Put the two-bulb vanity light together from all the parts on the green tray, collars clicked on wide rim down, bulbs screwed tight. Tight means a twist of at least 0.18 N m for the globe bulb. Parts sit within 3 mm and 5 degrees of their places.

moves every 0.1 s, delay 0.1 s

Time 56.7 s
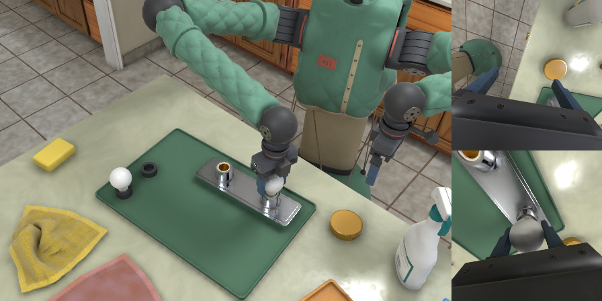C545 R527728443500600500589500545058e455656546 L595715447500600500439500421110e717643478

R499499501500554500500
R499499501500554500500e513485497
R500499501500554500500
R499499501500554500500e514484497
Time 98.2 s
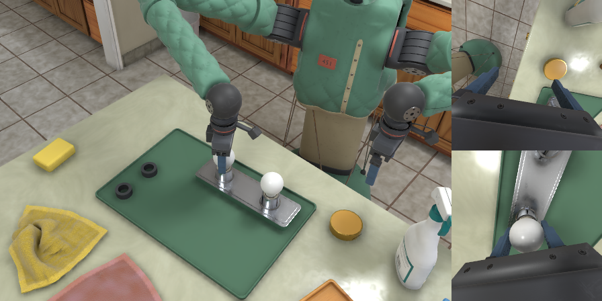C545 R496729466500600500485500401058e440648577 L595715447500600500439500421110e717643478

hold
hold
hold
R500499501500500500518
hold
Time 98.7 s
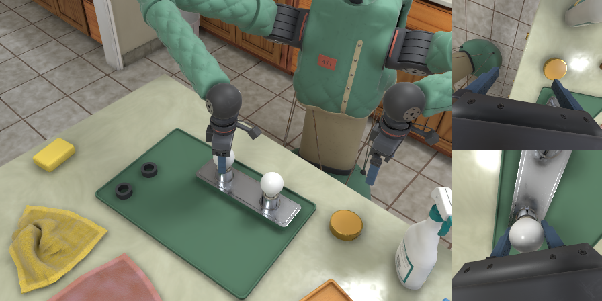C545 R496729466500600500485500401058e440648577 L595714447500600500439500421110e717643478

hold
hold
hold
hold
R500495502
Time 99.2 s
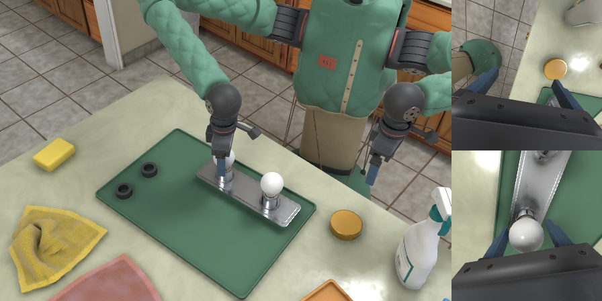C545 R496729466500600500485500401076e440648577 L595714447500600500439500421110e717643478

R500488501
R501478501500500500504
R501469501
R498464504500500500507
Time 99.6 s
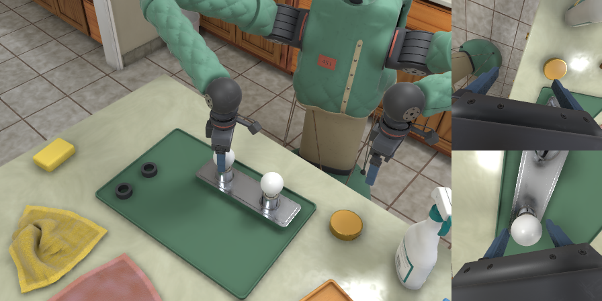C545 R496724466500600500485500401076e441647578 L595714447500600500439500421110e717643478

R494464510
R488467518500500500504e497493517
R482469527
R479473531
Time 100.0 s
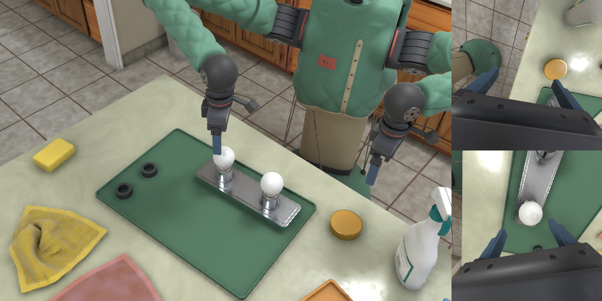C545 R492710471500600500485500401087e440643585 L595715447500600500439500421110e717643478

R480479529
R485485523500500500503
R491490515
R495493509
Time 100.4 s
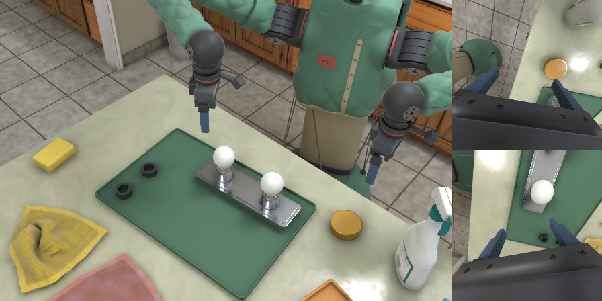C545 R485702482500600499485499401090e436643598 L595714447500600500439500421110e717643478

R498496504
R500498502
hold
hold
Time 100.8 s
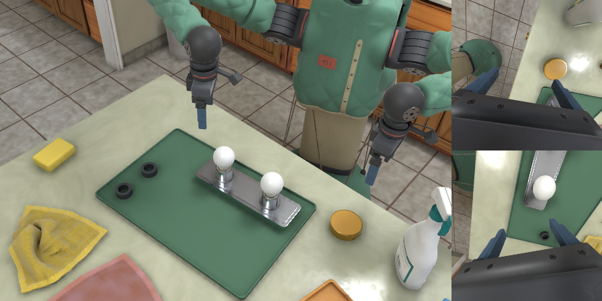C545 R484701483500600500485500401090e435644600 L595715447500600500439500421110e717643478

hold
hold
hold
hold
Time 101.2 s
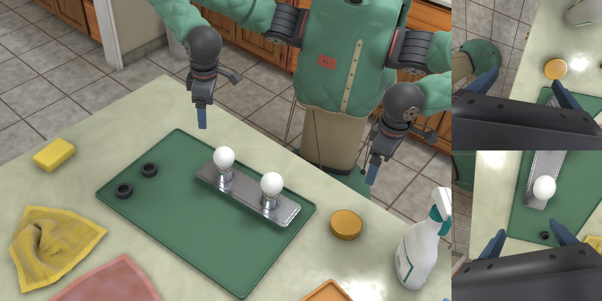C545 R484701483500600500485500401090e435644600 L595714447500600500439500421110e717643478

hold
hold
hold
hold
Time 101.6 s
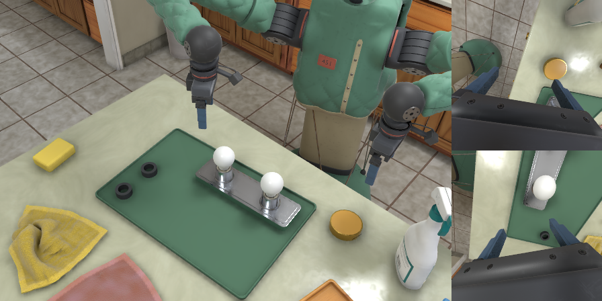C545 R484701483500600500485500401090e435644600 L595714447500600500439500421110e717643478

done
